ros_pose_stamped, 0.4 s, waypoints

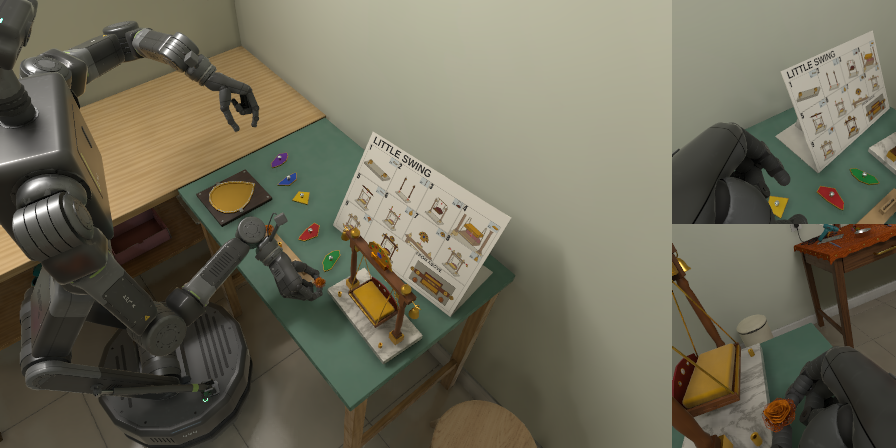R 474 -282 68, 77 -26 -58, -30 -95 2, 0, tips 17 35 106, 19 56 108, 7 44 69, -10 41 62, -22 39 56. L 418 95 314, -1 -57 -82, -100 3 -1, 16, tips 15 -25 125, 15 -69 125, 6 -43 74, -10 -40 66, -22 -39 59. Base. Camera 257 -896 1110, 24 59 -77, 92 -38 0
right_pose: {position: {x: 0.4739, y: -0.2817, z: 0.0685}, orientation: {x: 0.880, y: -0.132, z: 0.449, w: 0.080}}
right_gripper: {position: 0.0002}
right_thumb: {thumb_x: 0.0172, thumb_y: 0.0347, thumb_z: 0.1058}
right_index: {index_x: 0.0186, index_y: 0.0559, index_z: 0.1080}
right_middle: {middle_x: 0.0066, middle_y: 0.0437, middle_z: 0.0694}
right_ring: {ring_x: -0.0099, ring_y: 0.0409, ring_z: 0.0617}
right_little: {little_x: -0.0216, little_y: 0.0395, little_z: 0.0560}
left_pose: {position: {x: 0.4175, y: 0.0948, z: 0.3141}, orientation: {x: 0.663, y: -0.687, z: 0.209, w: 0.211}}
left_gripper: {position: 0.0165}
left_thumb: {thumb_x: 0.0151, thumb_y: -0.0247, thumb_z: 0.1245}
left_index: {index_x: 0.0150, index_y: -0.0693, index_z: 0.1254}
left_middle: {middle_x: 0.0065, middle_y: -0.0432, middle_z: 0.0742}
left_ring: {ring_x: -0.0098, ring_y: -0.0403, ring_z: 0.0659}
left_little: {little_x: -0.0216, little_y: -0.0391, little_z: 0.0590}
base: {forward: 0.0000, left: 0.0000, turn_left: 0.000}

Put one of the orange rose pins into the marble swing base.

right_pose: {position: {x: 0.5054, y: -0.2913, z: 0.0509}, orientation: {x: 0.880, y: -0.132, z: 0.449, w: 0.079}}
right_gripper: {position: 0.0000}
right_thumb: {thumb_x: 0.0176, thumb_y: 0.0355, thumb_z: 0.1052}
right_index: {index_x: 0.0184, index_y: 0.0550, index_z: 0.1066}
right_middle: {middle_x: 0.0065, middle_y: 0.0438, middle_z: 0.0699}
right_ring: {ring_x: -0.0099, ring_y: 0.0410, ring_z: 0.0614}
right_little: {little_x: -0.0212, little_y: 0.0394, little_z: 0.0572}
left_pose: {position: {x: 0.4175, y: 0.0948, z: 0.3141}, orientation: {x: 0.664, y: -0.687, z: 0.209, w: 0.211}}
left_gripper: {position: 0.0170}
left_thumb: {thumb_x: 0.0150, thumb_y: -0.0244, thumb_z: 0.1245}
left_index: {index_x: 0.0147, index_y: -0.0696, index_z: 0.1251}
left_middle: {middle_x: 0.0064, middle_y: -0.0433, middle_z: 0.0744}
left_ring: {ring_x: -0.0098, ring_y: -0.0395, ring_z: 0.0654}
left_little: {little_x: -0.0213, little_y: -0.0390, little_z: 0.0587}
base: {forward: 0.0004, left: -0.0005, turn_left: 0.000}
